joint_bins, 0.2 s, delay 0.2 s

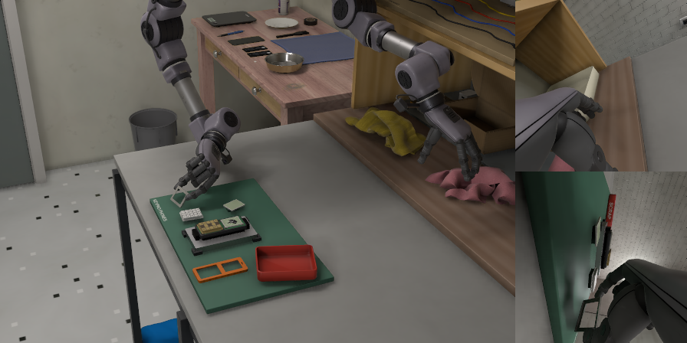R joints -32 0 74 -100 -59 72, 186 -402 45, -15 -87 -48, 96 -25 15, 29, tips 15 13 125, 23 71 126, 5 44 66, -12 41 59, -27 38 54. L joints 33 -17 52 153 52 -157, 642 -1 141, 1 -1 -100, -99 -14 -1, 96, tips 15 12 123, 26 -105 124, 5 -106 125, -16 -106 122, -40 -102 103. Torso joints 791. Base. Camera 1384 -1250 890, -65 59 -48, 68 74 -1

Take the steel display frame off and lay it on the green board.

127 128 132 135 135 126 48 126 130 129 128 126 128 128 128 128 128 128 129 128 128 128 128 128 128 128 128 128 255 128 128 128 128 128 128 128 128 128 128 128 128 128 128 128 128 128 128 128
